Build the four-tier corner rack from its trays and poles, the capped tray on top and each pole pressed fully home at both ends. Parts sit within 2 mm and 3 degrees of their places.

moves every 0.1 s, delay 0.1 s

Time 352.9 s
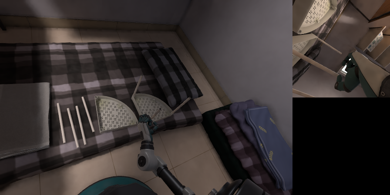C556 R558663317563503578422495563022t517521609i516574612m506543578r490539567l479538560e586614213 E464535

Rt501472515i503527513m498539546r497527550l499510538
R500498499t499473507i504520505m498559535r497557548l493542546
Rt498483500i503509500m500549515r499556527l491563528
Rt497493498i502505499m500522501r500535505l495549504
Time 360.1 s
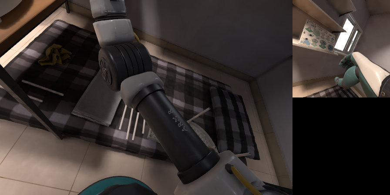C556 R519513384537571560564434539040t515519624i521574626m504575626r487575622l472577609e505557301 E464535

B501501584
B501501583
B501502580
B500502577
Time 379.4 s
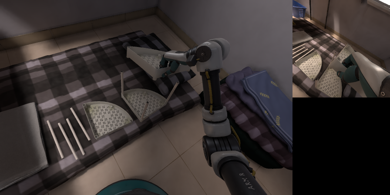C560 R533615341477596485431495572000t516540624i521552626m503550624r488548621l473548609e575605261 E483532

R494524489500495503500
R497521494t504531484
R499511497t504532484
R500503499
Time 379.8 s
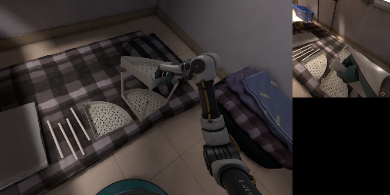C560 R532624338475595483428493569000t516540624i521552626m503550624r488548621l473548609e575608257 E483532

Rt503532484
hold
Rt502532484
R499497499501500501500
R500499499
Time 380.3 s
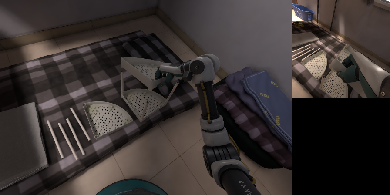C560 R532624338475595483428493569000t516540624i521552626m503550624r488548621l473548609e575608257 E483532

R501504499
R502508499500499501500
R501508499
R501507499
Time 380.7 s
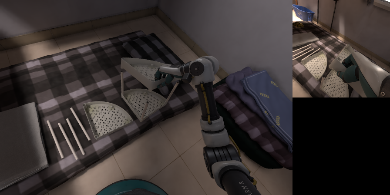C560 R532627338473595483427492568000t516540624i521552626m503550624r488548621l473548609e576608256 E483532

R500505499
R500504499
R500503499501500501500
R500502499
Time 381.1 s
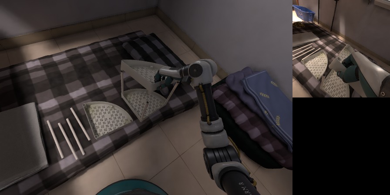C560 R532630338473595483427492568000t516540624i521552626m503550624r488548621l473548609e575609255 E483532

R499500498501501500500
R498499497
R498498497501502500500
R498498498
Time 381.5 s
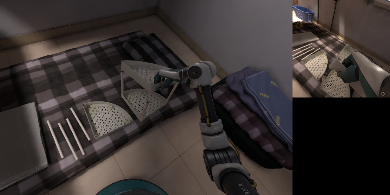C560 R532631337473595483428491569000t516540624i521552626m503550624r488548621l473548609e575610254 E483532

R498498498
R499499498
hold
R500499499
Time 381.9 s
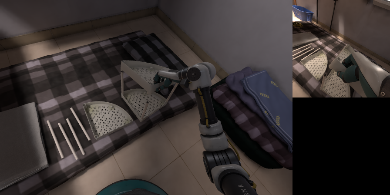C560 R532631337472595484429491570000t516540624i521552626m503550624r488548621l473548609e575610253 E483532

R499499499500501500500
hold
R499498499
R499498499501499499500
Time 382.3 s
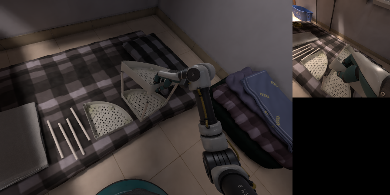C560 R531632337472595484429491570000t516540624i521552626m503550624r488548621l473548609e575610253 E483532

R499499498
R500498498
R501498498500499500500
R501498498500498500500
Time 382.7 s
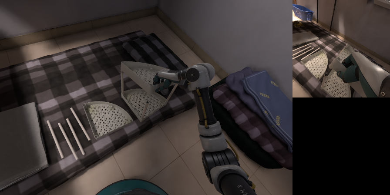C560 R531632336473595484429492570000t516540624i521552626m503550624r488548621l473548609e575610253 E483532

hold
R500500497502499499500
R500502496505500499500
R499505494507500499500
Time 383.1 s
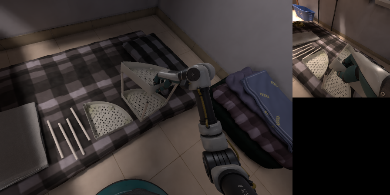C560 R532633335474595484427492568000t516540624i521553626m503550624r488548621l473548609e575611251 E483532

R499506494507500499500
R499507494507500499500
R499507494508500499500
R499508495508500499500
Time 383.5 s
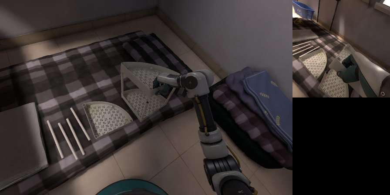C560 R531636334476597493427486567000t516540624i521553626m503550624r488548621l473548609e576613245 E483532

R499508496508500499500
R499508496509500499500
R499508497509500499500
R499506497507500499500
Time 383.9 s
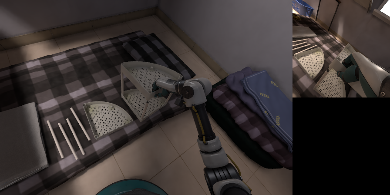C560 R531641333477597505427480565000t516540624i521553626m503550624r488548621l473548609e577616239 E483532

hold
hold
hold
hold
hold
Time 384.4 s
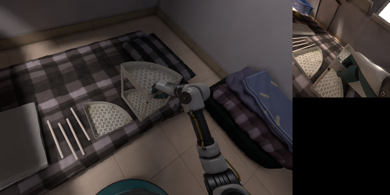C560 R531642332478597509427478564000t516540624i521553626m503550624r488548621l473548609e576616238 E483532

R501498500
hold
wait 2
R501499497501500499500
R501501496
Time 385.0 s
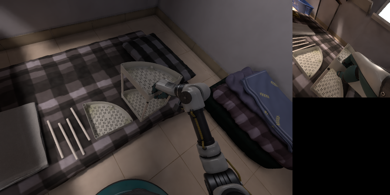C560 R532642333478597509427478564000t516540624i521553626m503550624r488548621l473548609e577616237 E483532

R501501497501500499500
R500500498
R500499499
R500498499501500500500
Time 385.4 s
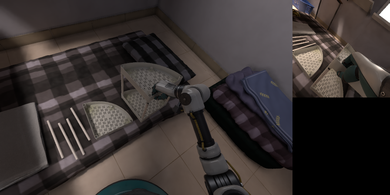C560 R532643332479597509426478564000t516540624i521552626m503550624r488548621l473548609e577616237 E483532

hold
hold
hold
R500499498501500500500
R501500498502500500500
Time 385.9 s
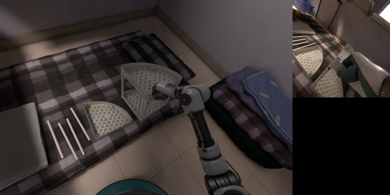C560 R532644332479597510426478564000t516540624i521552626m503550624r488548621l473548609e577616236 E483532

R501501498
R500501498503500501500
R499501498
R500501498502500500500
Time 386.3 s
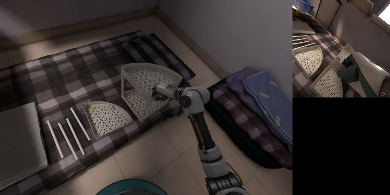C560 R532645331479597512426476563000t516540624i521552626m503550624r488548621l473548609e578617234 E483532

R500500499502500500500
R499500499502500500500
R499500499503500500500
R499500499
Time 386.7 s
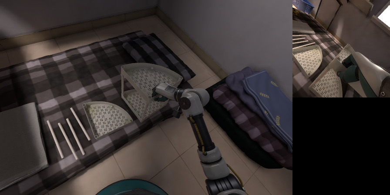C560 R532646331479597514426475563000t516540624i521552626m503550624r488548621l473548609e577617233 E483532

R500499499
R500498499501500500500
hold
hold
R499499499503500499500
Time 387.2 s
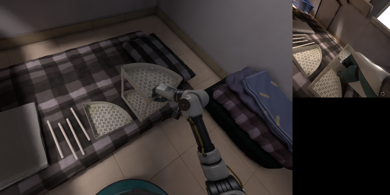C560 R532646331479597516426474562000t516540624i521552626m503550624r488548621l473548609e577617233 E483532

R498501499504500499500
R498502499504500500500
R499502500
R500502500501500500500
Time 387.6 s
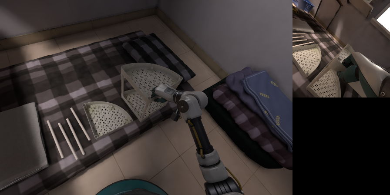C560 R532648331480596519426472561000t516540624i521552626m503550624r488548621l473548609e576618231 E483532

R500502500
R500502500
R499502499
R499501499
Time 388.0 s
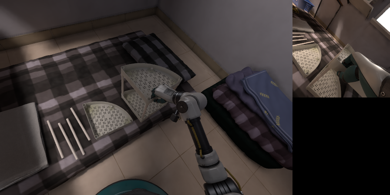C560 R532649331480596519426472561000t516540624i521552626m503550624r488548621l473548609e576618231 E483532

hold
R500499500
hold
hold
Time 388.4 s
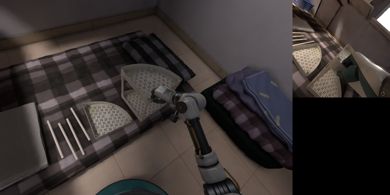C560 R532650331480596519426472561000t516540624i521552626m503550624r488548621l473548609e576618231 E483532

hold
R500497499500500500500t502517493i499488495m501497498r500498499
Rt499500500i500499500m500499500r500499500
Rt500498500i500502500m500502500r500502500l500502500
Rt500496500i500505500m499504500r500504500l501502499
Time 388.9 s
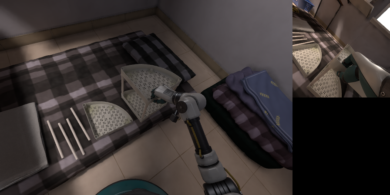C560 R532650331480596519426472561000t516538624i521554626m503551624r487548621l473548609e576618231 E483532

Rt500491499i500512499m500509500r499516501l499515501
Rt499479500i500519500m500521501r499525501l499525501
Rt499484500i500516499r500519500l499519501
Rt499492501i500509500m501512501
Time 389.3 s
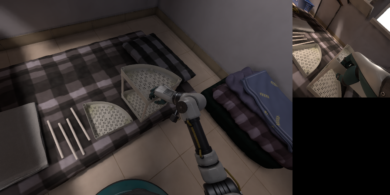C560 R532650331480596519426472561030t516523624i521569626m503567625r486568622l472568610e576618231 E483532

Rt500499500r501504500l501506499
hold
hold
hold
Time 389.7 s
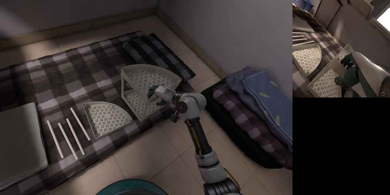C560 R532650331480596519426472561039t515520624i521575626m504574625r487575622l473576609e576618231 E483532

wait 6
R499493500
R500484499
R500472499
R501464498
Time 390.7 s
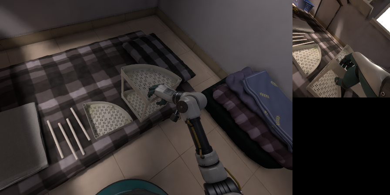C560 R532646331480596519426472561039t515520624i521575626m504574625r487575622l473576609e578617231 E483532

R501463499
R501468499
R500478499
hold
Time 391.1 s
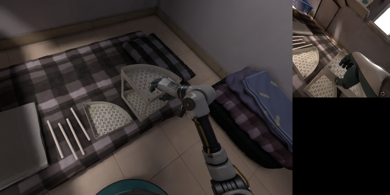C560 R533633331480596519426472561039t515520624i521575626m504574625r487575622l473576609e582614235 E483532

R499496499
hold
hold
R496490506503500500500t500506500i500494500m500495500r500495500l500494500
R492481513507500500500
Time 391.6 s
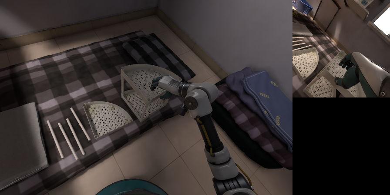C560 R532631332480596520426471561037t515521624i521573626m504573625r487574622l473575609e582614235 E483532

R487471522509501500500i500493500m500495500r500495500l500495500
R485467528509503500500t500504500i500494500m500495500r500495500l500495500
R483467535506507502500i500494500m500495500r500495500l500495500
R484474538501510505500t500504500i500493500m500495500r500495500l500495500
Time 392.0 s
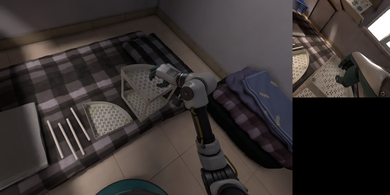C560 R526619344480593532429464561023t516527624i521565626m504566625r487566622l473567609e570616245 E483532

R489495533494512504500t499504500i500493500m500495500r500495500l500496500
R497517524488512502500t499504500i500493500m500495500r500495500l500496500
R504535511488509498500t500504500i500493499m500495500r500495500l500496500
R509540502491505495500t500504500i500493499m500495500r500494500l500496500
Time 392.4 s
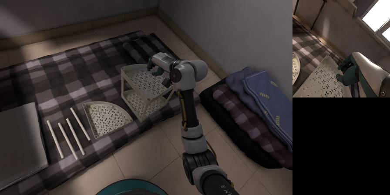C560 R525624354481596522441471575011t515532624i521556626m504559626r487560622l472562609e558615253 E483532

R508536497494502495500t500504500i500495500m500494500r500494500l500496500
R506528497497501497500t500504500i500497500m500494500r500494500l500496500
R503522498499500498500t500505500m500495500r500495500l500496500
R502520499t500505500l500496500
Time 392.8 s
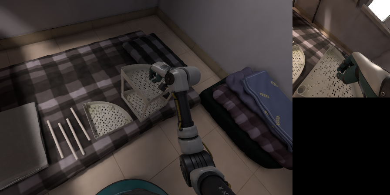C560 R528638353486598517441478578000t515537624i521550625m504552626r487553622l472557609e557616251 E483532

R500520499500500499500t500505500l500496500
R500520499
R500519499t501509497i500494498m500497499
R500516499t502521491i499488495m500494497
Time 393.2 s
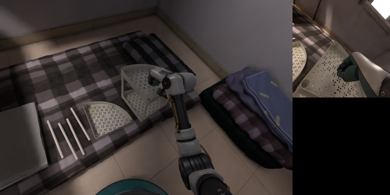C560 R528647353487598516441479578000t515541624i521551626m504550625r487551622l472553609e556617249 E483532

R499509499t503524489i498486494m501493496
Rt502514494i499491496m501497498
R500498500t501503499i501496499m500500499
Rt501499499i502497499m499501500
